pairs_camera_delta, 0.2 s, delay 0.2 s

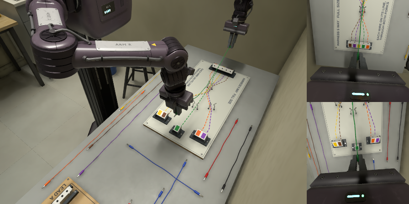R 93 35 772, 15 58 80, 81 39 -44, 6. L 418 -306 1080, -5 79 61, -82 -38 43, 6. Base. Camera 772, -1 -68 -74

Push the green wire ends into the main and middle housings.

R: position x=+0 y=+11 z=+11 grip=-6 | L: position x=+0 y=+11 z=+12 grip=-6 | base forward=+0 left=+0 turn_left=+0.0
